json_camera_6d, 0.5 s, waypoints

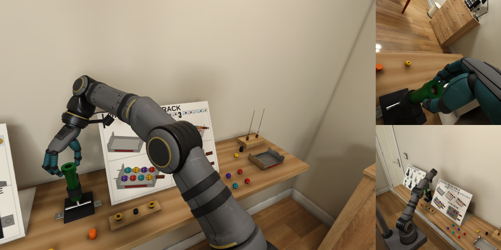R -323 114 506, -8 89 46, -49 36 -79, 34, tips 13 16 105, 18 62 105, 4 62 105. Base. Camera 516, 7 -89 -44
{"arm": {"position": [-0.323, 0.114, 0.506], "rotation": [0.868, 0.287, -0.404, -0.489, 0.363, -0.793], "gripper": 0.034, "thumb": [0.013, 0.016, 0.105], "index": [0.018, 0.062, 0.105], "middle": [0.004, 0.062, 0.105]}, "base": [0.000, 0.000, 0.000]}

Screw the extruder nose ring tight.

{"arm": {"position": [-0.322, 0.116, 0.507], "rotation": [0.943, 0.212, -0.255, -0.322, 0.404, -0.856], "gripper": 0.014, "thumb": [0.014, 0.030, 0.101], "index": [0.018, 0.053, 0.103], "middle": [0.003, 0.057, 0.104]}, "base": [0.000, 0.000, 0.000]}
